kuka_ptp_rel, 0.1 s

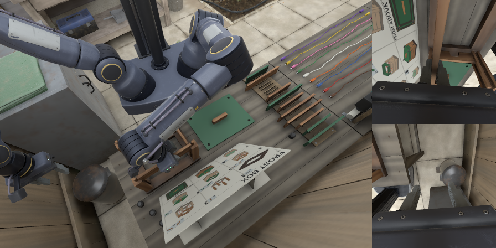R joints 80 21 48 100 -38 59 -26, 340 -500 201, 0 0 -100, 17 -99 0, 56. L joints -22 75 43 67 -61 96 -6, 433 -103 168, -6 34 -94, -99 -17 1, 8. Torso joints 581. Base. Camera 646 -93 777, -46 11 -88, 39 92 -9

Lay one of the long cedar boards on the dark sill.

R: PTP_REL {A1 -0.04, A2 0.08, A3 -0.05, A4 0.03, A5 -0.09, A6 -0.08, A7 0.07}
L: PTP_REL {A1 0.44, A2 1.41, A3 -0.39, A4 0.17, A5 -0.98, A6 -1.24, A7 0.39}
L: GRIP(0.4)
